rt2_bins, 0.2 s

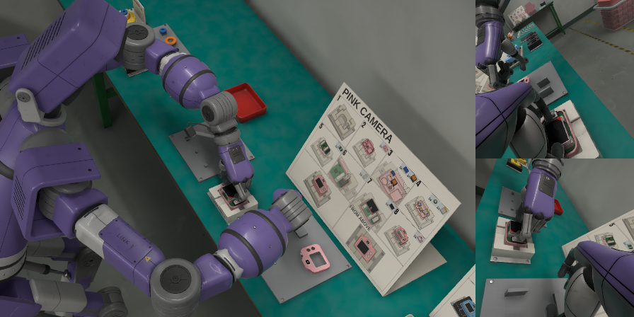R 521 -325 80, 0 1 -100, 53 85 1, 27, tips 16 18 106, 16 77 108, 6 43 74, -10 40 66. L 473 -169 47, -6 0 -100, -8 100 1, 22, tips 16 -20 107, 17 -71 108, 6 -44 69, -10 -41 61. Base. Camera -6 -1117 1437, 30 57 -76, 89 -46 0

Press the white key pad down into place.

0 128 128 128 128 128 128 182 128 128 128 128 128 128 128 128 128 128 128 128 128 128 126 128 128 128 203 128 128 128 128 128 128 128 128 128 128 128 128 128 128 128
